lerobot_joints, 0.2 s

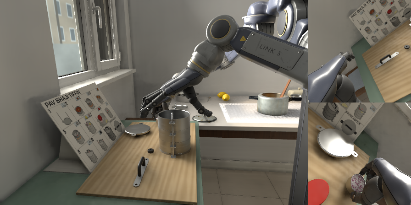R joints 64 62 -108 84 36 -41 45, 539 -288 44, 0 0 -100, 100 0 0, 27, tips 15 17 124, 15 74 126, 6 44 66, -10 40 58, -21 41 53. L joints 89 60 -82 128 51 -82 30, 400 290 244, 0 -1 -100, -100 0 0, 96, tips 16 37 106, 21 -130 107, 4 -130 108, -12 -131 104, -30 -123 86. Torso joints 634. Base. Camera 354 830 429, 18 -95 -25, -98 -18 -5
{"right_j1.pos": 63.8, "right_j2.pos": 62.2, "right_j3.pos": -108.0, "right_j4.pos": 84.0, "right_j5.pos": 35.6, "right_j6.pos": -40.9, "right_j7.pos": 44.9, "right_grip.pos": 28, "right_thumb_x.pos": 15.1, "right_thumb_y.pos": 16.8, "right_thumb_z.pos": 124.3, "right_index_x.pos": 15.0, "right_index_y.pos": 74.0, "right_index_z.pos": 125.6, "right_middle_x.pos": 6.2, "right_middle_y.pos": 43.8, "right_middle_z.pos": 65.6, "right_ring_x.pos": -9.5, "right_ring_y.pos": 40.2, "right_ring_z.pos": 58.4, "right_little_x.pos": -20.9, "right_little_y.pos": 40.5, "right_little_z.pos": 53.3, "left_j1.pos": 88.8, "left_j2.pos": 60.3, "left_j3.pos": -81.6, "left_j4.pos": 128.2, "left_j5.pos": 51.0, "left_j6.pos": -81.7, "left_j7.pos": 30.3, "left_grip.pos": 100, "left_thumb_x.pos": 15.5, "left_thumb_y.pos": 36.5, "left_thumb_z.pos": 105.8, "left_index_x.pos": 20.9, "left_index_y.pos": -129.5, "left_index_z.pos": 107.1, "left_middle_x.pos": 4.1, "left_middle_y.pos": -130.4, "left_middle_z.pos": 108.3, "left_ring_x.pos": -12.5, "left_ring_y.pos": -130.6, "left_ring_z.pos": 104.0, "left_little_x.pos": -30.1, "left_little_y.pos": -123.2, "left_little_z.pos": 85.6, "t1.pos": 633.6, "forward.pos": 0.0, "left.pos": 0.0, "turn_left.pos": 0.0}

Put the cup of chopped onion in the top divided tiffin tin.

{"right_j1.pos": 64.4, "right_j2.pos": 66.8, "right_j3.pos": -106.1, "right_j4.pos": 88.8, "right_j5.pos": 40.0, "right_j6.pos": -44.8, "right_j7.pos": 44.6, "right_grip.pos": 13, "right_thumb_x.pos": 16.1, "right_thumb_y.pos": 31.3, "right_thumb_z.pos": 122.1, "right_index_x.pos": 16.5, "right_index_y.pos": 60.0, "right_index_z.pos": 123.1, "right_middle_x.pos": 6.2, "right_middle_y.pos": 43.8, "right_middle_z.pos": 64.1, "right_ring_x.pos": -9.6, "right_ring_y.pos": 40.9, "right_ring_z.pos": 57.5, "right_little_x.pos": -21.1, "right_little_y.pos": 40.7, "right_little_z.pos": 52.3, "left_j1.pos": 88.9, "left_j2.pos": 60.2, "left_j3.pos": -81.7, "left_j4.pos": 128.3, "left_j5.pos": 50.9, "left_j6.pos": -81.7, "left_j7.pos": 30.2, "left_grip.pos": 100, "left_thumb_x.pos": 15.4, "left_thumb_y.pos": 36.7, "left_thumb_z.pos": 105.7, "left_index_x.pos": 20.8, "left_index_y.pos": -129.5, "left_index_z.pos": 107.1, "left_middle_x.pos": 4.1, "left_middle_y.pos": -131.0, "left_middle_z.pos": 108.0, "left_ring_x.pos": -12.4, "left_ring_y.pos": -130.6, "left_ring_z.pos": 104.0, "left_little_x.pos": -30.6, "left_little_y.pos": -124.9, "left_little_z.pos": 83.3, "t1.pos": 634.1, "forward.pos": 0.0, "left.pos": 0.0, "turn_left.pos": 0.0}
